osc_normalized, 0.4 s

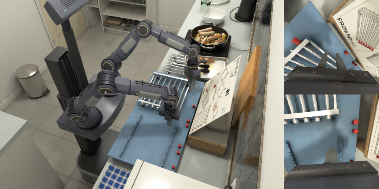R 548 -65 117, 0 0 -100, 100 0 0, 0. L 593 237 136, 12 -30 -95, 69 -66 30, 27. Base. Camera 744 -814 1164, -29 62 -73, 92 38 -5

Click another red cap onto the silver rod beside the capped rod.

[0.000, 0.000, 0.000, 0.000, 0.000, 0.000, 1.00, 0.084, -0.186, -0.044, 0.290, -0.240, -0.235, 0.51, 0.000, 0.000, 0.000]
